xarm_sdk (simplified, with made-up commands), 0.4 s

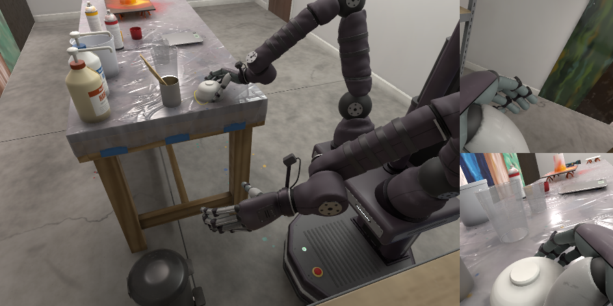R 528 -525 928, 79 -7 -61, 1 -99 14, 101, tips 15 -18 139, 21 96 141, 4 100 140, -13 98 136, -28 95 121. L 656 83 971, 36 -79 -50, -91 -40 -1, 114, tips 15 24 137, 21 -109 141, 4 -109 141, -13 -110 136, -28 -111 118. Camera 804 543 1550, -24 -71 -66, -95 32 0
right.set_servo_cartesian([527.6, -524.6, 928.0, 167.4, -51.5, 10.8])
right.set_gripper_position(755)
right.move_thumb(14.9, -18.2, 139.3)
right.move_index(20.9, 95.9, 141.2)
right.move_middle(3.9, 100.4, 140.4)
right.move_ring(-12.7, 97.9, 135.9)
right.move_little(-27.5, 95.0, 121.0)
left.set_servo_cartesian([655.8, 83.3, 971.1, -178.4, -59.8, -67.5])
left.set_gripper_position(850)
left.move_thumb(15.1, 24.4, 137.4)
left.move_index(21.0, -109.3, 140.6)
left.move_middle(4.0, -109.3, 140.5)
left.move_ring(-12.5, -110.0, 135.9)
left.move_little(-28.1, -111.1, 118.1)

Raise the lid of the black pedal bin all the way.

right.set_servo_cartesian([530.9, -516.4, 978.6, 166.8, -51.2, 12.4])
right.set_gripper_position(629)
right.move_thumb(15.0, -10.6, 141.5)
right.move_index(20.9, 91.6, 141.1)
right.move_middle(3.9, 97.3, 140.6)
right.move_ring(-12.6, 96.1, 135.9)
right.move_little(-27.5, 95.5, 120.9)
left.set_servo_cartesian([658.0, 61.0, 933.5, -177.9, -59.3, -66.5])
